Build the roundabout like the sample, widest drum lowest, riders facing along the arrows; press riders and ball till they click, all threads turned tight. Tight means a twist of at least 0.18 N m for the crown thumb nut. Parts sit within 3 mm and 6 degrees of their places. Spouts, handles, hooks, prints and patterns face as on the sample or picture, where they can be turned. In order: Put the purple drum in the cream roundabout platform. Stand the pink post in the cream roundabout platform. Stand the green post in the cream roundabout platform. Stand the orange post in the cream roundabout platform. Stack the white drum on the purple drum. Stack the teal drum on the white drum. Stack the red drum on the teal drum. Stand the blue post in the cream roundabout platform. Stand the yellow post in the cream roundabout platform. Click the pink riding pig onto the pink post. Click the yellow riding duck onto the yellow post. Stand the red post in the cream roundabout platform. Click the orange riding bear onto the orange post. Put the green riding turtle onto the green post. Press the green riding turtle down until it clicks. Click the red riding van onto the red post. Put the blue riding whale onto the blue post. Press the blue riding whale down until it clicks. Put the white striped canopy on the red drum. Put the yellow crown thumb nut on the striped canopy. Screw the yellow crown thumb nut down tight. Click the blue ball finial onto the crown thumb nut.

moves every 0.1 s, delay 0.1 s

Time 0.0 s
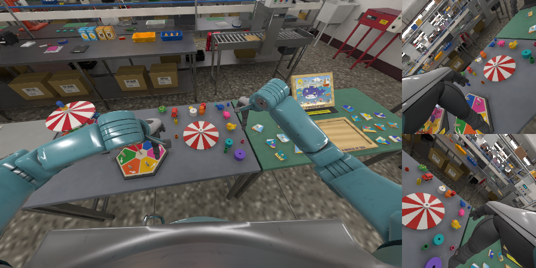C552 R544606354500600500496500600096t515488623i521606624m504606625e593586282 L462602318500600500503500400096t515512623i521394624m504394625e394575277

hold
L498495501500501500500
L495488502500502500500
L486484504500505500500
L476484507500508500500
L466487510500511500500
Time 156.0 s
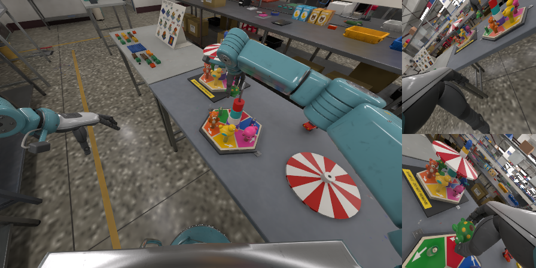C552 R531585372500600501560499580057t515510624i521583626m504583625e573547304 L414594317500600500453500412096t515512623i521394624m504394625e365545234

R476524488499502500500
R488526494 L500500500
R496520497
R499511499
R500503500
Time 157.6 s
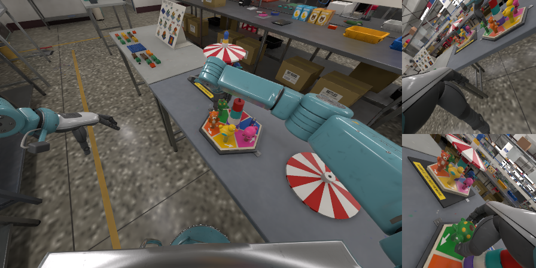C552 R522599368500600503564498577058t515511624i521584626m504583625e565555303 L414594317500600500453500412096t515512623i521394624m504394625e365545234

hold
Rt500518498i500487499m501493499
Rt500508500i500494500m500497500
R499501500t500499500i499500500m499500500
Ri500501500m500501500
R500499500t500499500i500502500m500502500
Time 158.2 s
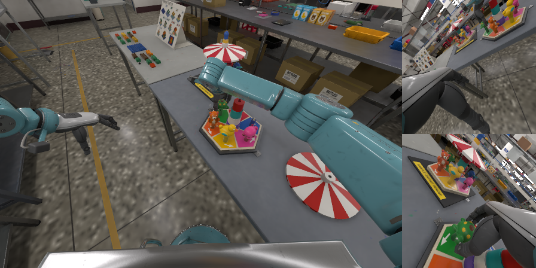C552 R522599368500600503564498577059t515510624i521584626m503584626e565556303 L414594317500600500453500412096t515512623i521394624m504394625e365545234

R500497500t500498500i500502500m500502500
R500496500500502500500t500497500i500503500m500503500
R499494500500508500500t500496500i500503500m500504500
R499493500499515500500
R498492500498518500500
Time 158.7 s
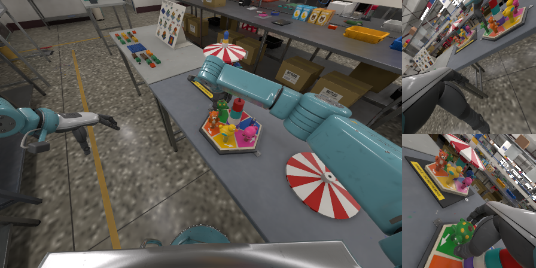C552 R522598368500600503568498574067t515506624i521588626m503587626e563555304 L414594317500600500453500412096t515512623i521394624m504394625e365545234

R498492500498517500500
R499494500499511500500m501500500
hold
hold
hold
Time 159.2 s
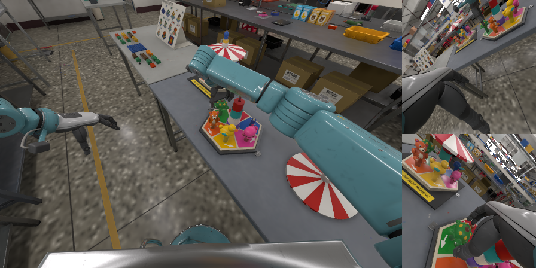C552 R521594368500600500583500556070t515504624i521589626m504589626e554552304 L414594317500600500453500412096t515512623i521394624m504394625e365545234

R500501501t501505500i500496500m500495500
R501502501t501511500i500490500m500489500
R501503500t500512500i500489500m500488500
R500504500t500511500i500489500m500488500
R500505500t500510500i500489500
R500506500t500509500i500500499m500494500
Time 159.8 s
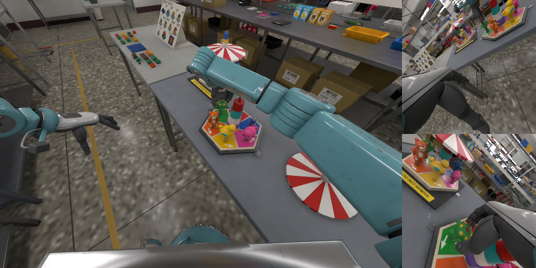C552 R521595368500600500583500556048t515515625i521579626m504577626e554553304 L414594317500600500453500412096t515512623i521394624m504394625e365545234

R500509499t501505499i500496499m500497499e502501500
R499511499i500496499
R500513500
R499514500
R499516499
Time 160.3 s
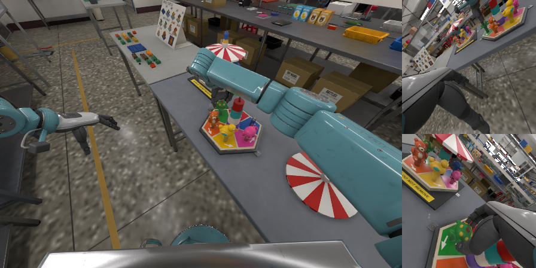C552 R522596368500600501583499556046t515515624i521577625m504575625e555552305 L414594317500600500453500412096t515512623i521394624m504394625e365545234

R499517499
R499518499
R499519500
R499520499
R500502502500500500500
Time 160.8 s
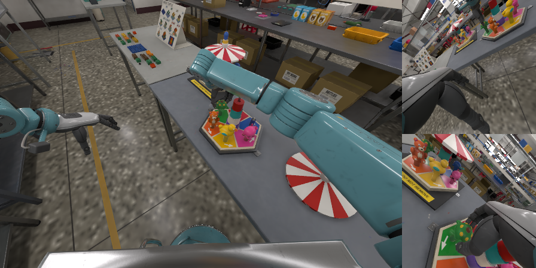C552 R522596369500600502583499556047t514514624i521577625m504575625e554553305 L414594317500600500453500412096t515512623i521394624m504394625e365545235

hold
Rt501507500i500495500m500497500
hold
hold
L500501501
R500503501
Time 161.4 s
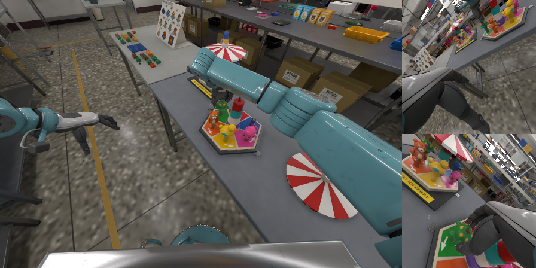C552 R522596369500600502583499556045t514514624i521576625m504574625e555552304 L414594317500600500453500412096t515512623i521394624m504394625e365545234

R500496501t502506500i500498500m500499500
R500487501t501503500i500501500m500502500
R500475500t501499500i500504500m500506500
R500467499t500496500
R499465500e499478503
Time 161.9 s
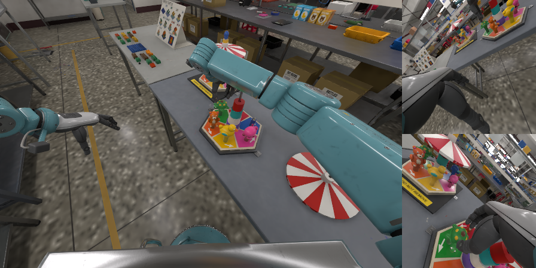C552 R522588368500600502583499556045t515517624i521577625m504577625e555549305 L414594317500600500453500412096t515512623i521394624m504394625e365545234

R499468500e499474503
R500475500e500475502
R501482500e500481501
R500491500e500490500
hold
